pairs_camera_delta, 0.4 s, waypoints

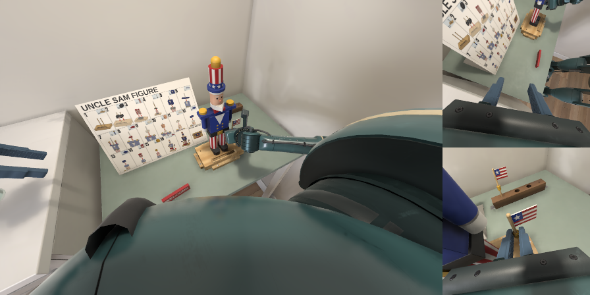R 51 -78 680, -22 -28 94, 96 -21 16, 12. L -426 38 344, 44 23 87, 62 62 -48, 51. Base. Head -29 52. Camera 576, 0 -62 -78

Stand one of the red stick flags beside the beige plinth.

R: position x=-1 y=+6 z=+9 rotation rx=+0.5 ry=+0.4 rz=-0.3 grip=-12 | L: position x=+0 y=+0 z=+0 | base forward=+0 left=+0 turn_left=+0.0
